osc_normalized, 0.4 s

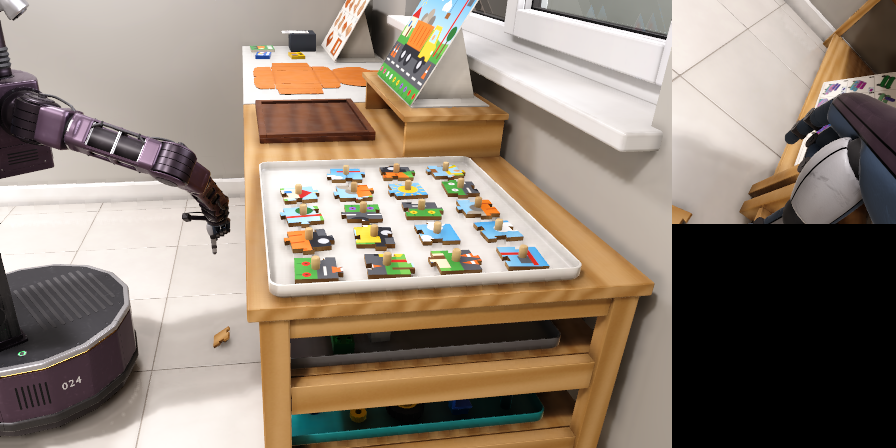R 484 -178 355, 0 0 -100, 57 82 0, 49, tips 13 -3 104, 13 81 105, 5 36 62, -8 34 55, -18 33 50. Base. Camera -314 -1540 1161, 62 66 -43, 73 -68 2

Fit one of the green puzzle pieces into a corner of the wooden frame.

[-0.003, 0.001, -0.238, 0.000, 0.000, 0.000, -0.20, 0.000, 0.000, 0.000, 0.000, 0.000, 0.000, 0.000, 0.000, 0.000, 0.000, 0.000, 0.000, 0.000, 0.000, 0.000, 0.000, 0.000, 0.000]
